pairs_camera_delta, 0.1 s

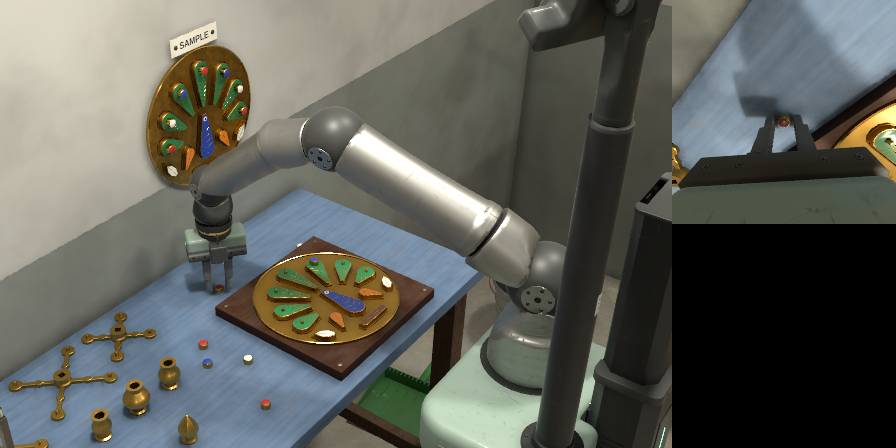R -229 115 1826, 0 84 55, 97 -14 22, 27. Camera 1124, 0 -83 -55

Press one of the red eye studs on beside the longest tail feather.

position x=+0 y=+3 z=+3 rotation rx=+0.0 ry=+0.0 rz=+0.0
